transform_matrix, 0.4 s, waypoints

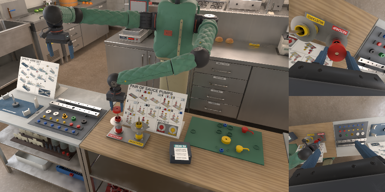R 864 -518 584, 0 0 -100, 0 -100 0, 110. L 778 -264 208, 0 0 -100, 0 -100 0, 54. Base. Camera 1820 171 1044, -81 -20 -55, -24 97 0
right matrix: 1.000 0.000 -0.002 0.864 0.000 -1.000 -0.001 -0.518 -0.002 0.001 -1.000 0.584; gripper: 0.110
left matrix: 1.000 0.004 -0.001 0.778 0.004 -1.000 -0.004 -0.264 -0.001 0.004 -1.000 0.208; gripper: 0.054
base: 0.000 0.000 0.000

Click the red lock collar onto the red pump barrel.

right matrix: 1.000 0.000 -0.001 0.863 0.000 -1.000 -0.001 -0.518 -0.001 0.001 -1.000 0.584
left matrix: 1.000 0.004 0.001 0.778 0.004 -1.000 -0.005 -0.264 0.001 0.005 -1.000 0.200; gripper: 0.045
